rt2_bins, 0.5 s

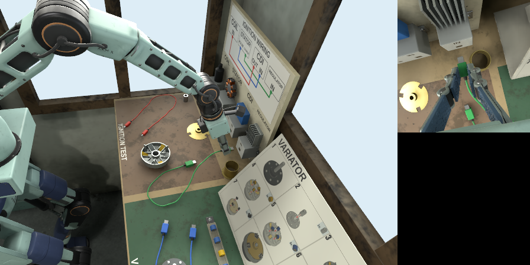R 700 -33 99, 37 1 -93, 2 -100 0, 17. Base. Camera 399 -578 796, 24 65 -72, 96 -26 9

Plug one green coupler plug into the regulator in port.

0 140 128 123 127 129 125 255 128 128 128
